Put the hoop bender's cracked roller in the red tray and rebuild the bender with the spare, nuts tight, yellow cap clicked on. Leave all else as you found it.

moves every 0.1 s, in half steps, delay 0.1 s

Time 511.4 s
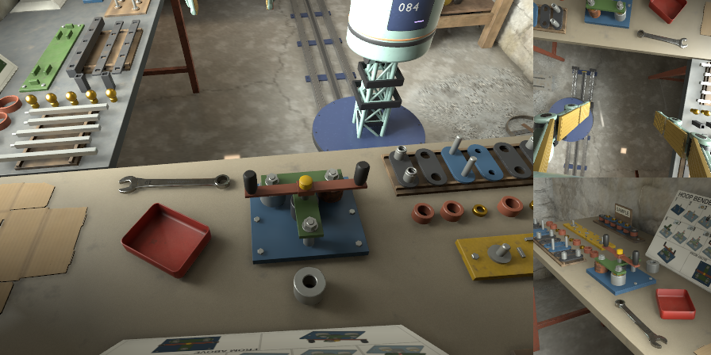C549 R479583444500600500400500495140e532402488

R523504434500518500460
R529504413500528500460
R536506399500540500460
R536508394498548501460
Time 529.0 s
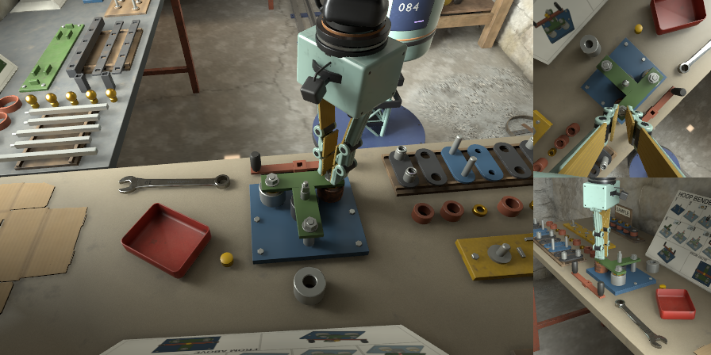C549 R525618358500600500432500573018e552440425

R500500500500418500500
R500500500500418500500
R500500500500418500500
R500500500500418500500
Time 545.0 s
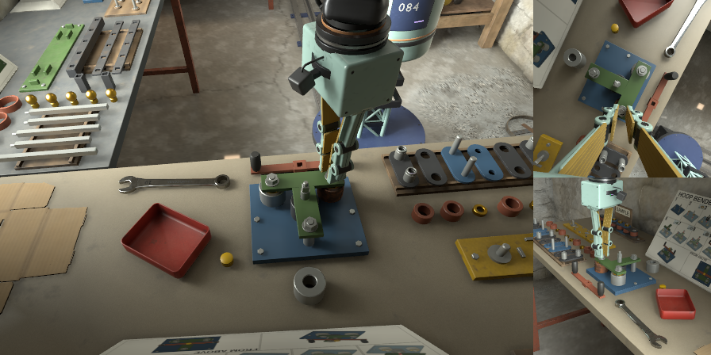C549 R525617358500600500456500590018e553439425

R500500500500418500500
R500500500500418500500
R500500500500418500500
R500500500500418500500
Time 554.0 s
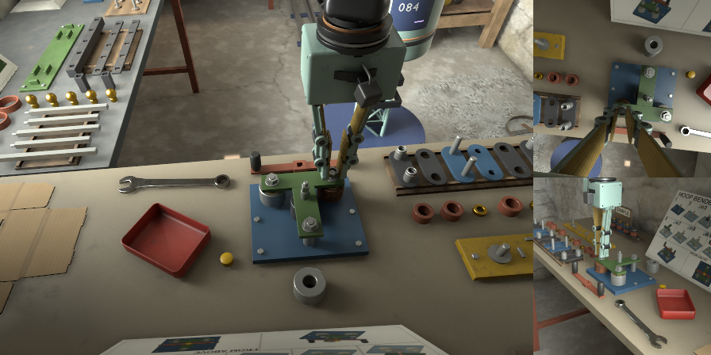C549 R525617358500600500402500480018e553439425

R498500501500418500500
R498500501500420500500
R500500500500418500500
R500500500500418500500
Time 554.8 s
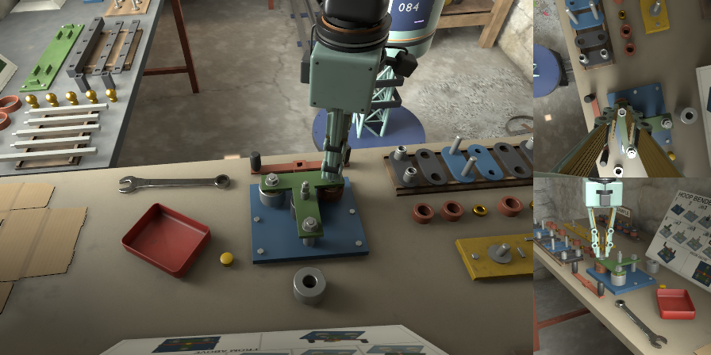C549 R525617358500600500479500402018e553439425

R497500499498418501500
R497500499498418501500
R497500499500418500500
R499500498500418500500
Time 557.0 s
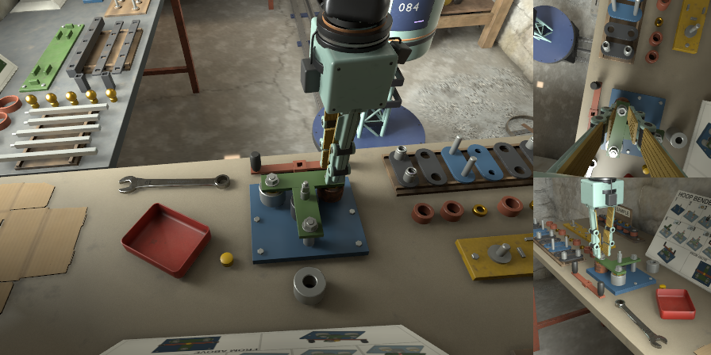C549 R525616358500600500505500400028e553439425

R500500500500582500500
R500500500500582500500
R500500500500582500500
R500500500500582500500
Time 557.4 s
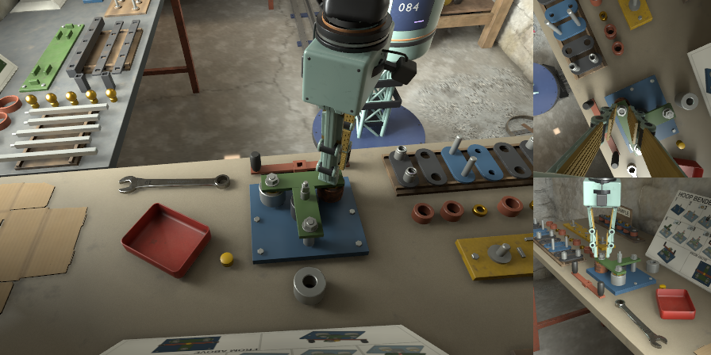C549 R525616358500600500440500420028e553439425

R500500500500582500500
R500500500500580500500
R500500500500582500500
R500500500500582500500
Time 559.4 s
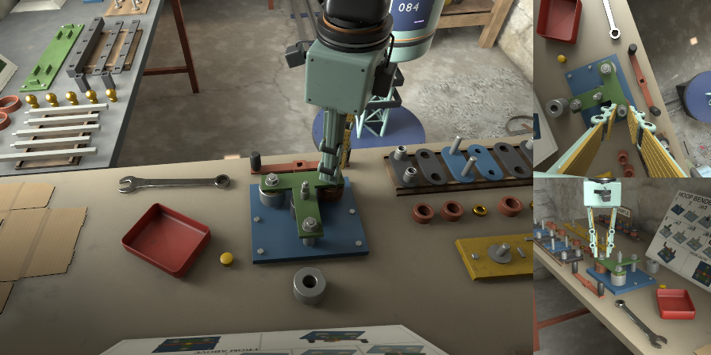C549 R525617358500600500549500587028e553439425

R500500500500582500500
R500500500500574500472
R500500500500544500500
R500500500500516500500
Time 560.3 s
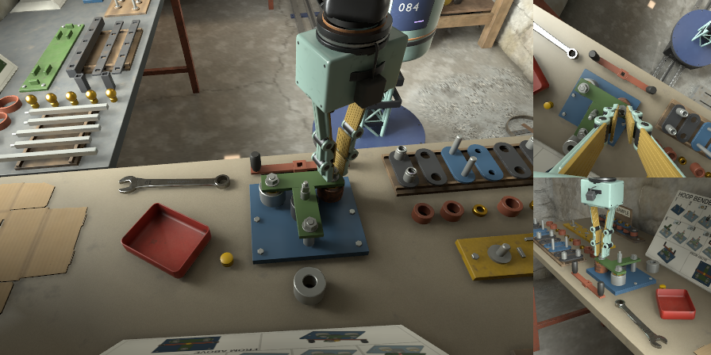C549 R525617358500600500589500545018e553439425

R500500500500432500500
R500500500500418500500
R500500500500418500500
R500500500500418500500
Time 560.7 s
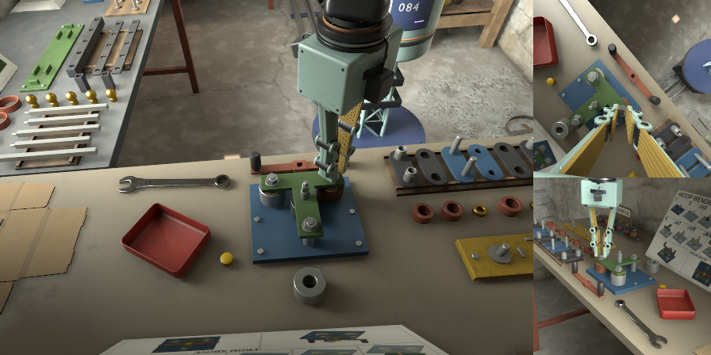C549 R525617358500600500558500581018e553439425

R500500500500418500500
R500500500500418500500
R500500500500418500500
R500500500500418500500
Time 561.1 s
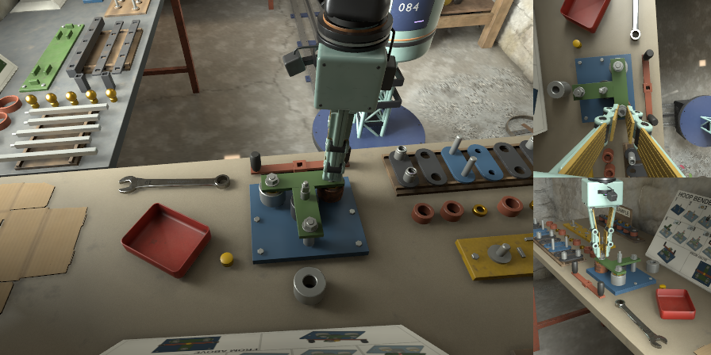C549 R525616358500600500508500600018e553439425

R500500500500418500500
R500500500500418500500
R500500500500418500500
R500500500500418500500
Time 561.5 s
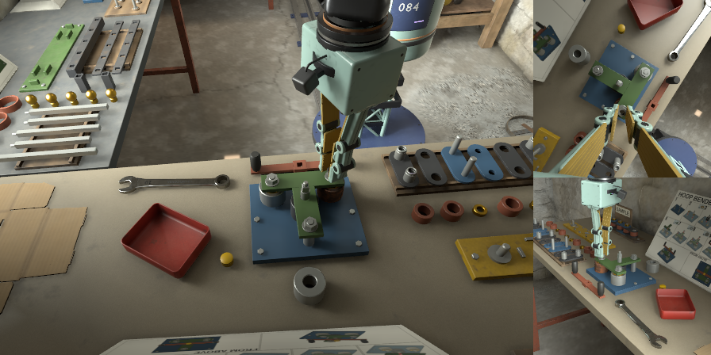C549 R525616358500600500449500586018e553439425

R500500500500418500500
R500500500500418500500
R500500500500418500500
R500500500500420500500
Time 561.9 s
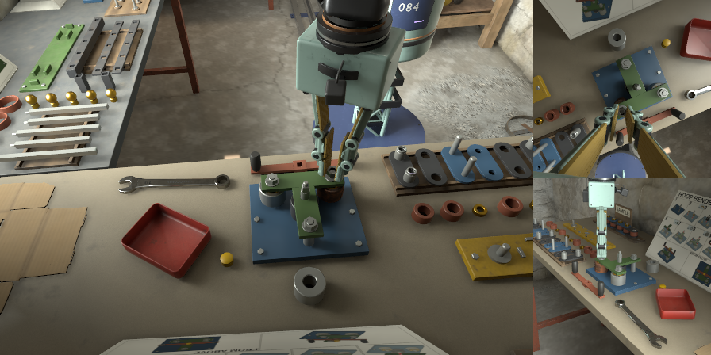C549 R525616358500600500406500533018e553439425

R500500500500418500500
R500500500500418500500
R500500500500418500500
R500500500500418500500
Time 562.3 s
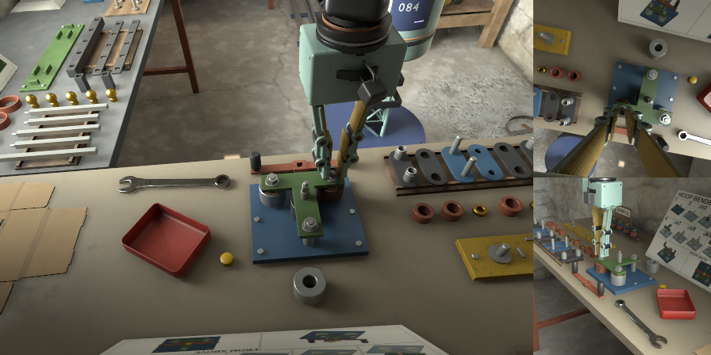C549 R525616358500600500404500472018e553439425

R500500500500418500500
R500500500500420500500
R500500500500420500500
R500500500500418500500
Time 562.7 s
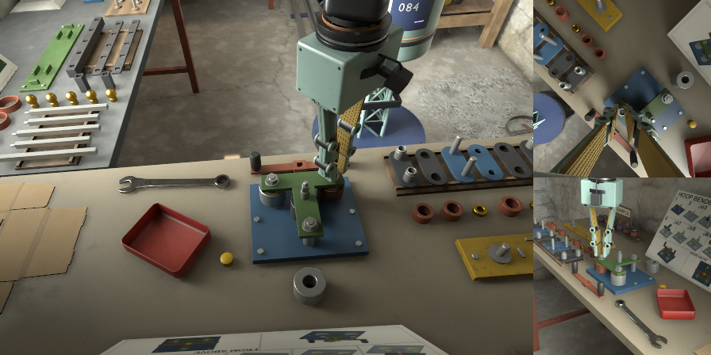C549 R525616358500600500437500422018e553439425

R500500500500418500500
R500500500500418500500
R500500500500418500500
R500500500500418500500
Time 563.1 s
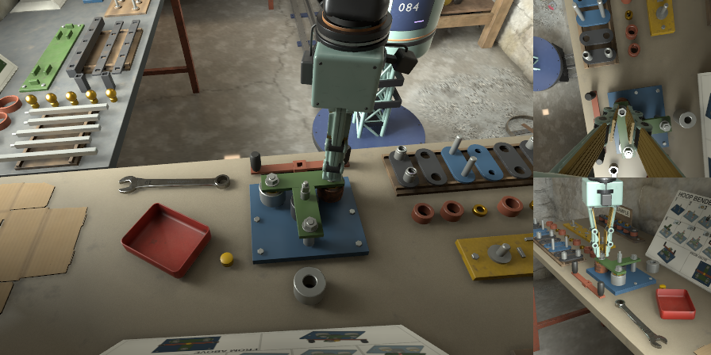C549 R525616358500600500494500400018e553439425

R500500500500418500500
R500500500500418500500
R500500500500418500500
R500500500500418500500
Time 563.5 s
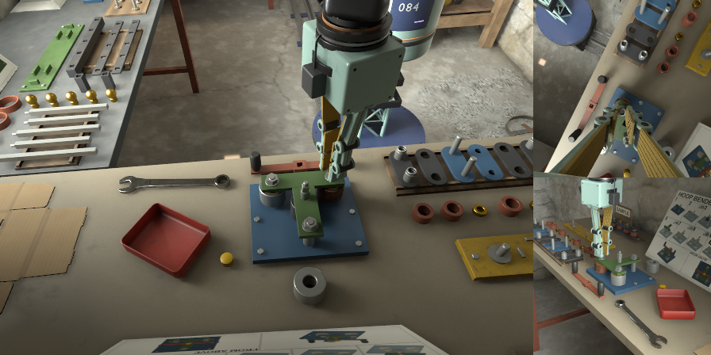C549 R525616358500600500546500411018e553439425

R500500500500428500510
R500500500500456500500
R500500500500484500500
hold
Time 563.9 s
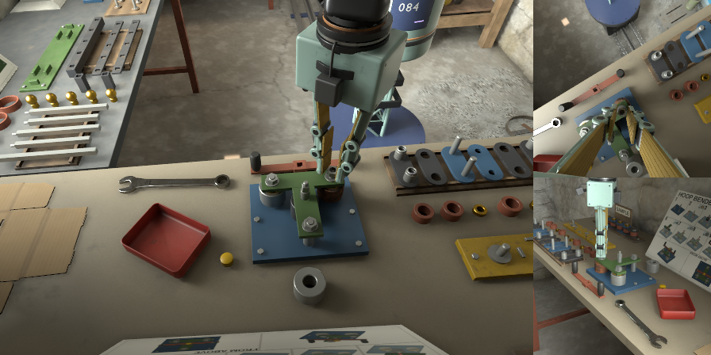C549 R525616358500600500583500444028e553439425

R500500500500500500500
hold
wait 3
R500500500500534500500
R500500500500568500500
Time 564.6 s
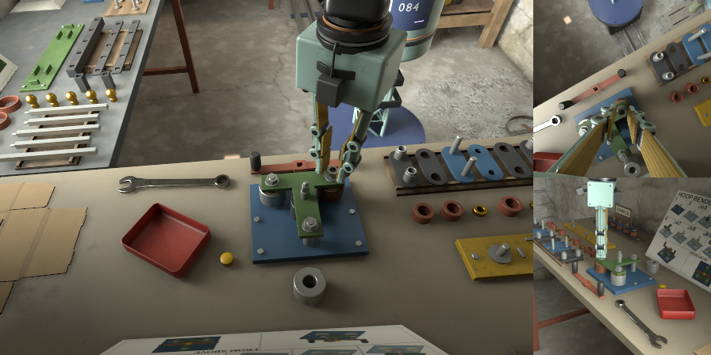C549 R525616358500600500582500443028e553439425

R500500500500582500500
R500498500500582500500
R500498500500584500500
R500500500500584500500
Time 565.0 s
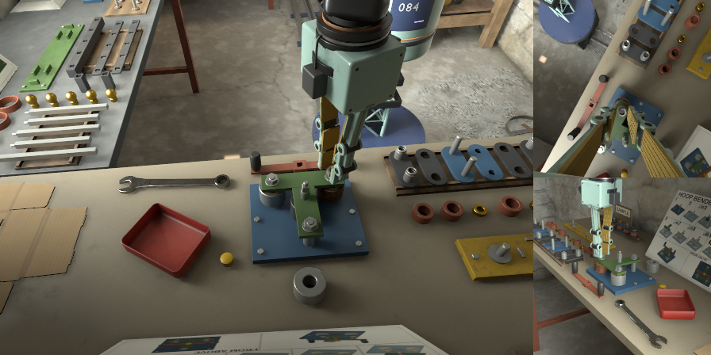C549 R525616358500600500535500406028e553439425

R499502498500582500500
R500500500500580500500
R500500500500582500500
R500500500500582500500
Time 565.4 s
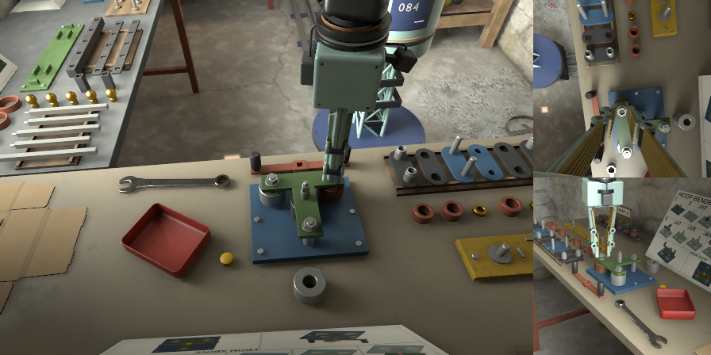C549 R525616358500600500467500406028e553439425

R500500500500582500500
R500500500500582500500
R500500500500580500500
R500500500500580500500
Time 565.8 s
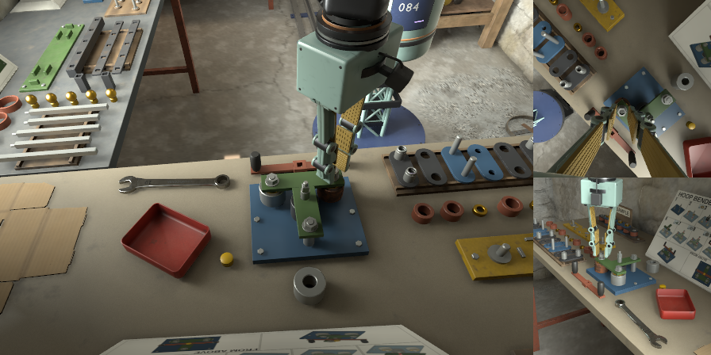C549 R525616358500600500423500436028e553439425

R500500500500582500500
R500500500500582500500
R500500500502582499500
R500498500502582499500
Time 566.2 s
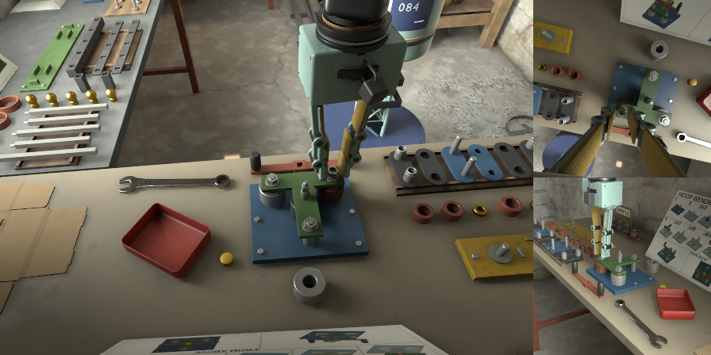C549 R525616358500600500400500492028e553439425

R500500500500582500500
R500500500500582500500
R500500500500582500500
R500500500500582500500
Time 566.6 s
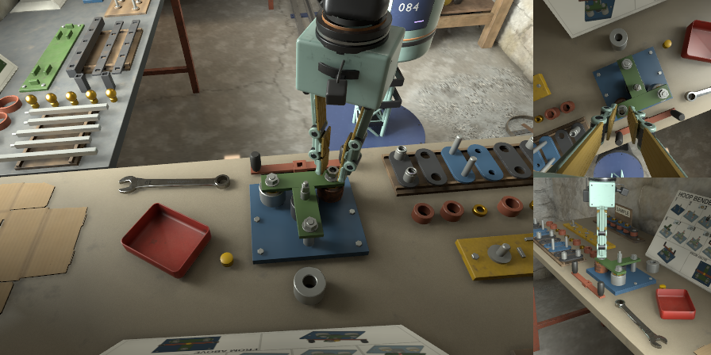C549 R525616358500600500415500552028e553439425

R500500500500580500500
R500500500500582500500
R500500500500582500500
R500500500500582500500
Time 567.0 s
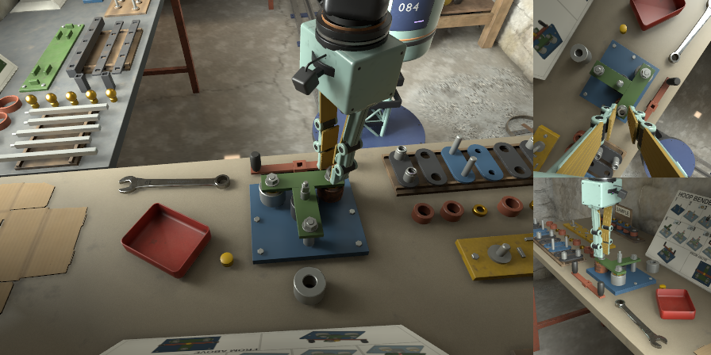C549 R525616358500600500460500592028e553439425

R500500500500582500500
R500500500500582500500
R500500500500580500500
R500500500500580500500
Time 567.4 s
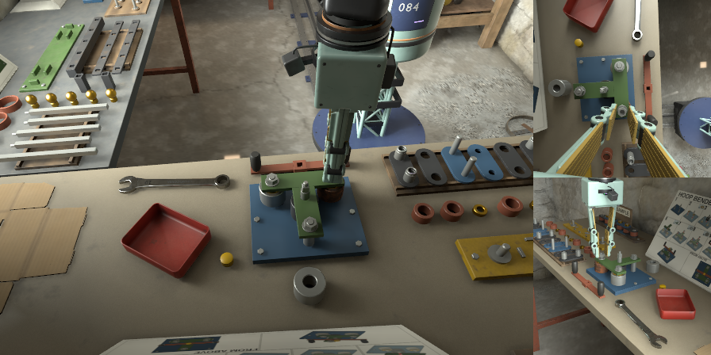C549 R525616358500600500521500598028e553439425

R500500500500582500500
R500500500500582500500
R500500500500582500500
R500500500500572500472
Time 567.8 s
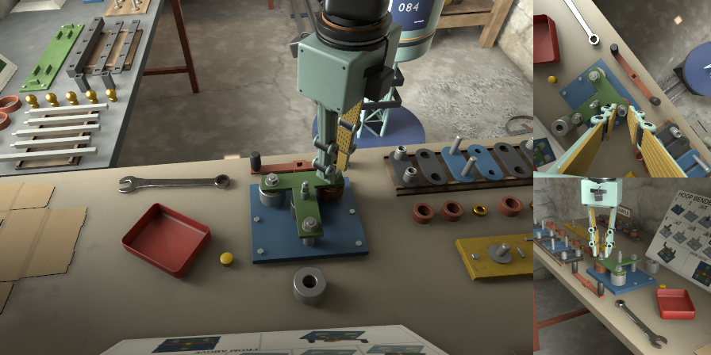C549 R525616358500600500574500568028e553439425

R500500500500542500500
R500500500500516500500
hold
hold
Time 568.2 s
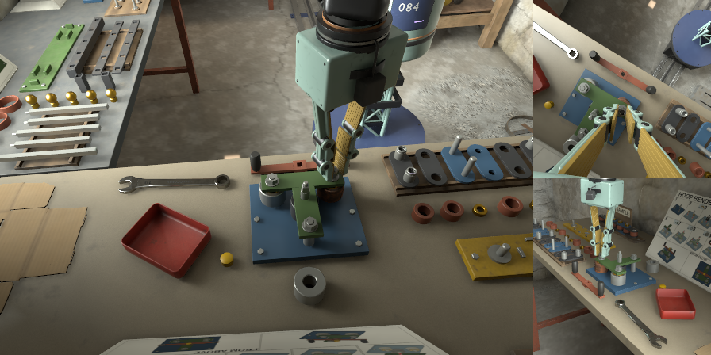C549 R525616358500600500589500545018e553439425

hold
hold
R499500498500466500500
R499500498500432500500
R499500498500418500500
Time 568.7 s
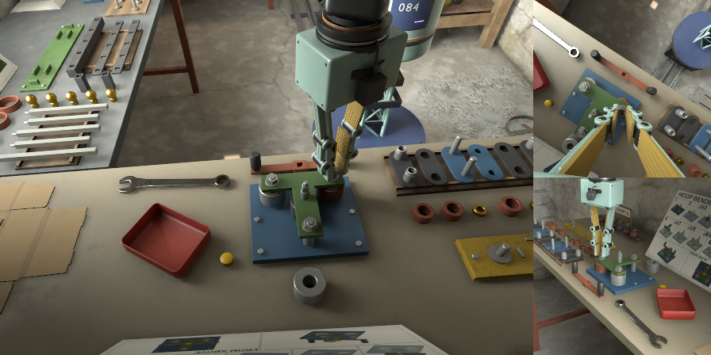C549 R525616358500600500580500559018e553439425

R499500498500418500500
R499500498500418500500
R499500498500418500500
R499500498500418500500
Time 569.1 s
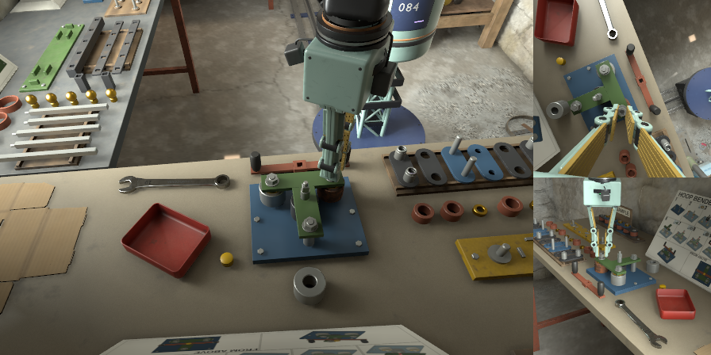C549 R525616358500600500539500592018e553439425

R499498498500418500500
R499498498500418500500
R500498500500418500500
R500498500500418500500
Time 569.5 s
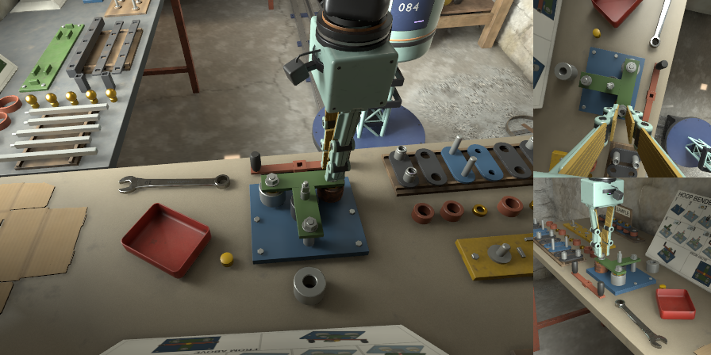C549 R525616358500600500471500596018e553439425

R500498500500418500500
R499498498500418500500
R500498500500420500500
R500498500500420500500
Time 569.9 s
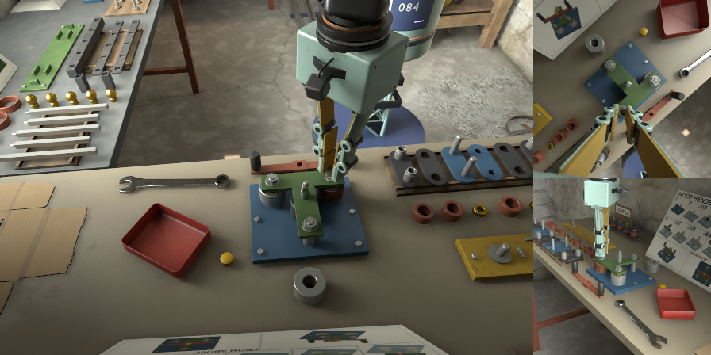C549 R525616358500600500421500562018e553439425

R500498500500418500500
R500498500500418500500
R498498501500418500500
R498498501500418500500
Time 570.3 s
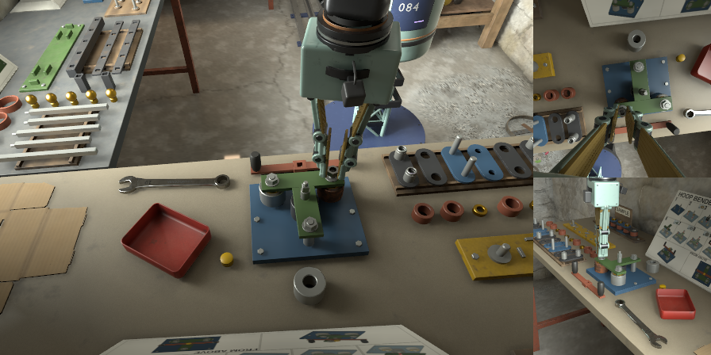C549 R525616358500600500400500505018e553439425

R500498500500420500500
R500498500500420500500
R497498499500418500500
R497498499500418500500
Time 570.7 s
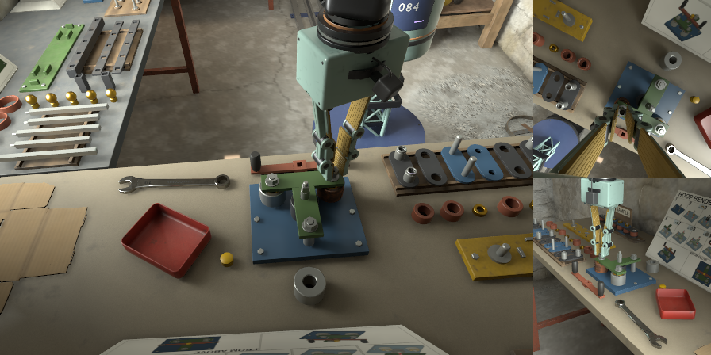C549 R525616358500600500415500447018e553439425

R497498499500420500500
R497498499500420500500
R497498499500420500500
R497498499500418500500
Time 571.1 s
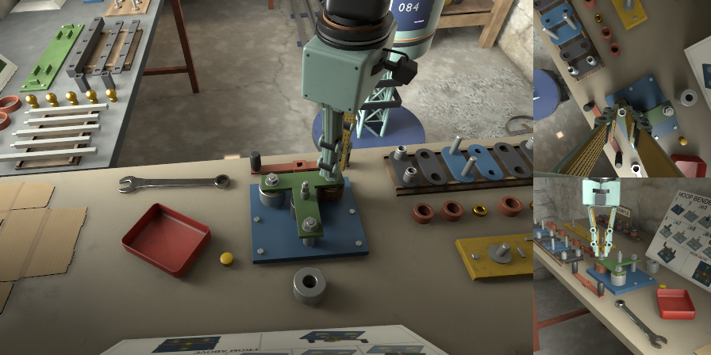C549 R525616358500600500454500411018e553438425

R497498499500418500500
R497498499500418500500
R497498499500420500500
R497498499500420500500
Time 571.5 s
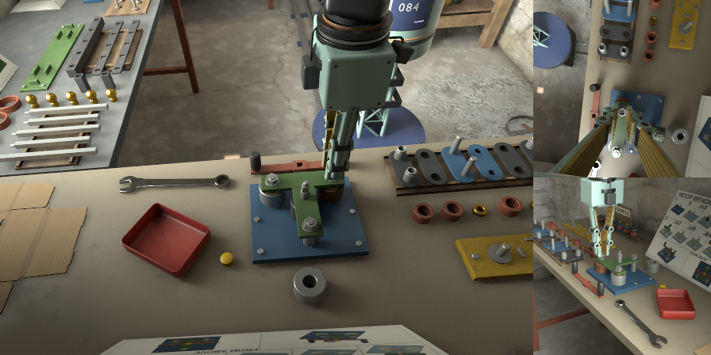C549 R525616358500600500514500401018e553438425

R497498499500418500500
R497496499500440500500
R497494499500474500500
hold
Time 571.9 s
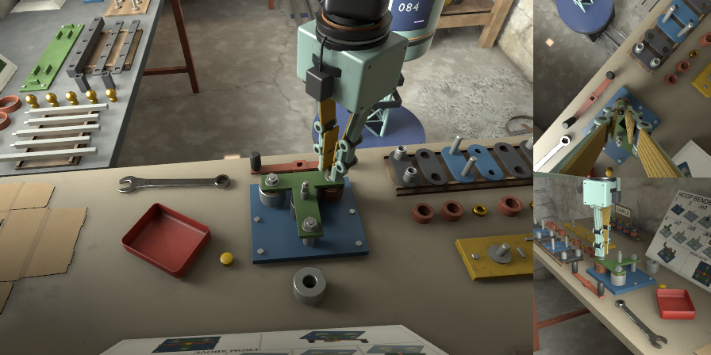C549 R525615358500600500564500423018e553438426

R500498500
hold
hold
hold
R500494500500502500500
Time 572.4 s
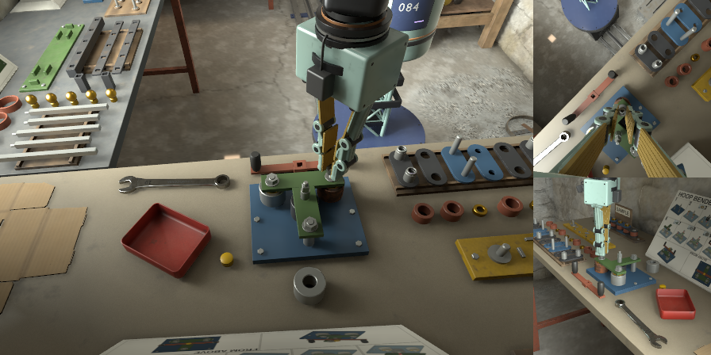C549 R525615358500600500565500424018e553438426

R500486500500510500500
R505476502500536500500
R510474502500562500500
R519482502500576500500
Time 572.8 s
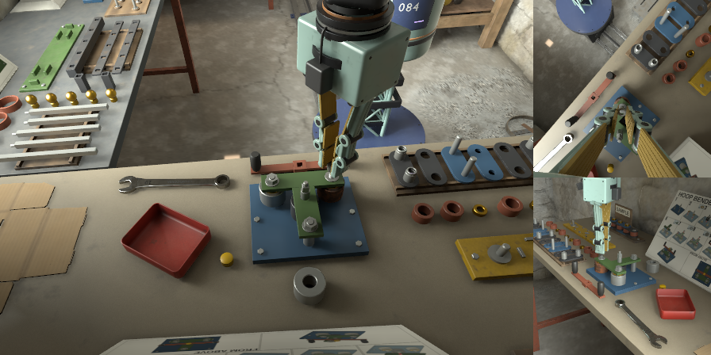C549 R525612358500600500555500417018e554436427

R526494502502578499500
R529504503502578499500
R529510503502578499500
R529514503500578500500
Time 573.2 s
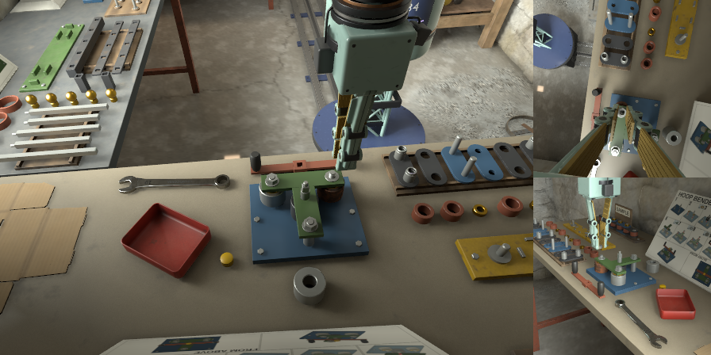C549 R530610358500600500501500400018e557434428

R528514501500580500500
R526514502500580500500
R527516504500578500500
R524518503499578498500
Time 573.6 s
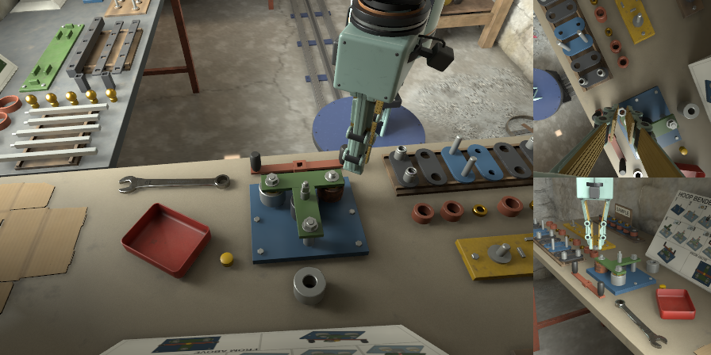C549 R536613359500600500444500417018e560434426

R523518502499580498500
R521522502501580497500
R521524502500578500500
R519524502500578500500
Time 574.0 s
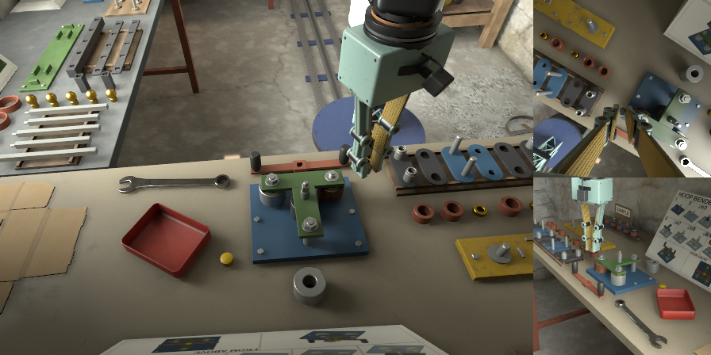C549 R542618360500600500405500469018e563437423

R519524502500578500500
R517526503500580500500
R514528502500580500500
R512528501500578500500
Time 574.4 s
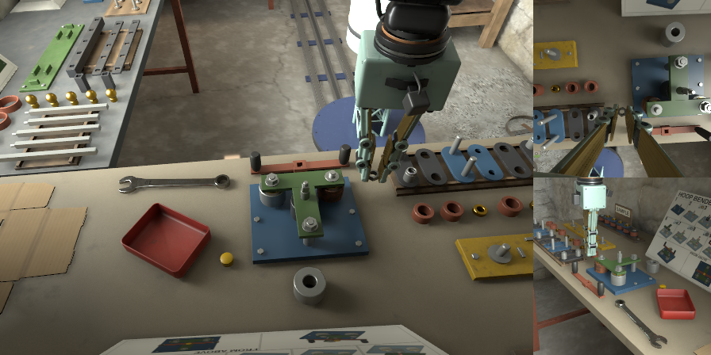C549 R545623360500600500402500521018e564439421

R509530500499576498500
R505536502499562498500
R503540501498542501500
R502534499498522501500
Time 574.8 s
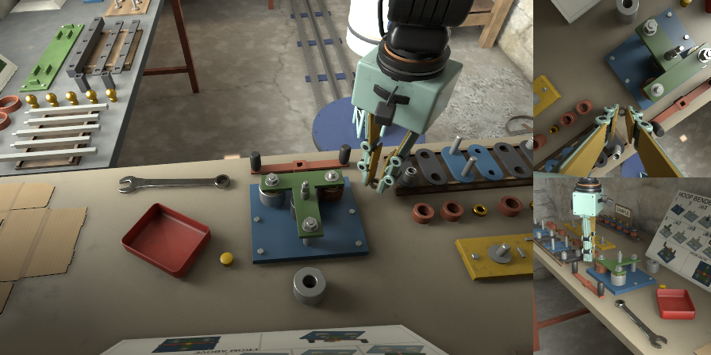C549 R547630360500600500427500568018e564443418

R500522500
hold
hold
hold
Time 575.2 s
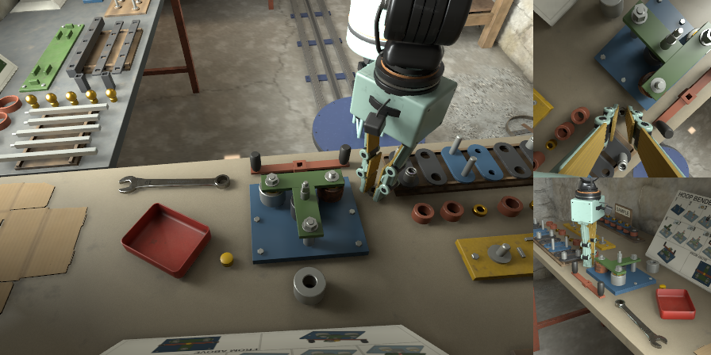C549 R547635360500600500434501575018e563447416

R500500500500502500510
hold
hold
hold
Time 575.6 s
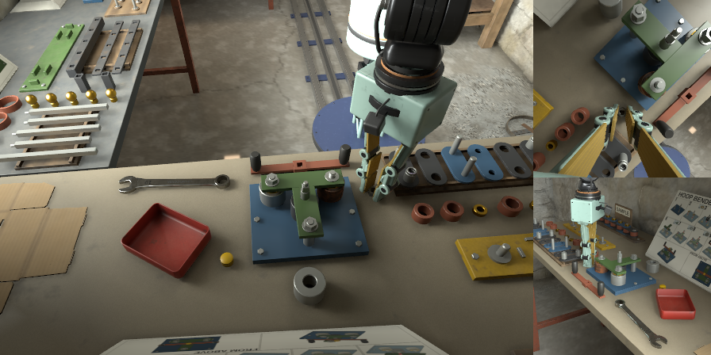C549 R547635360500600499435501576028e563447416

hold
R500494500
R500486500
R500468500500506500500
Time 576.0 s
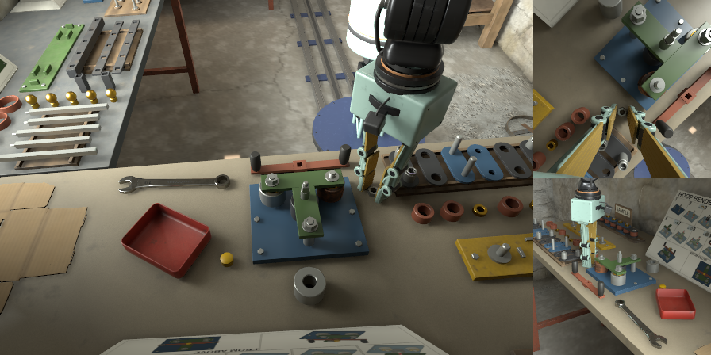C549 R547633360500600499435501576028e563446416

R497452499502516499504
R484438499502540499500
R470434498502562499500
R453440497500574500500
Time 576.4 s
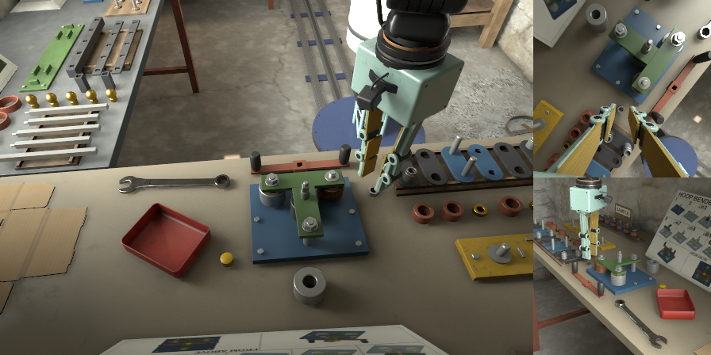C549 R545623360500600499452501588032e564440420

R439450495500578500500
R432460494502578499500
R429464494502578499500
R429468494501578502500
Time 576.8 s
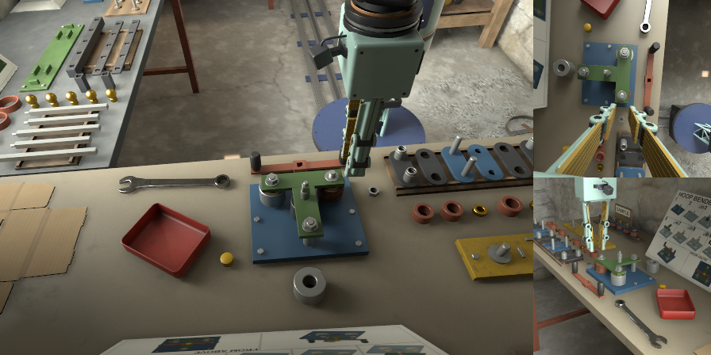C549 R532612359501600499508500600032e558435427

R427472495501576502500
R426478495501576502500
R423486495501576502500
R422494493501576502500
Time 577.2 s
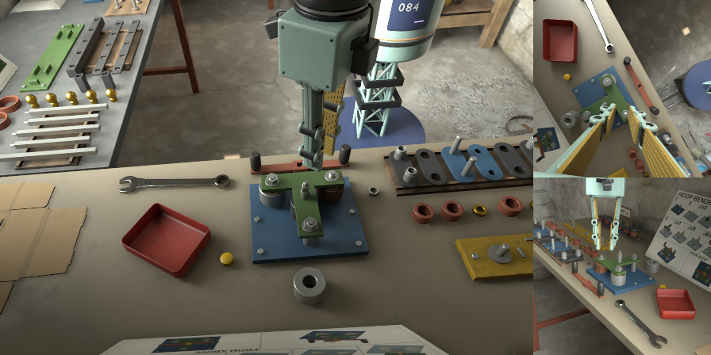C549 R514606358501600500567499574032e548435430

R423502495499578503500
R430518495499576503500
R442534496499570503500
R464548496499558503500
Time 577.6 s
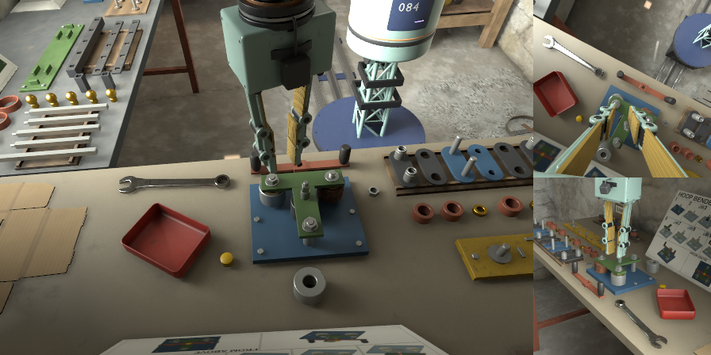C549 R501608357501600501594499533032e541440430

R486550498499542503500
R497536499497522504500
R500524500499508503468
hold
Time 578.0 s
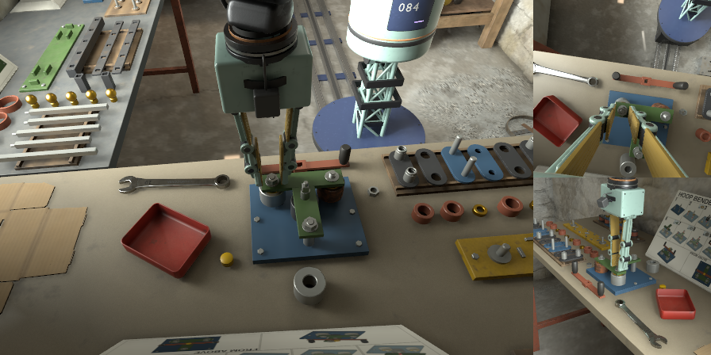C549 R498617356501600501600499507032e536447427

R502502499
hold
R500500500
hold
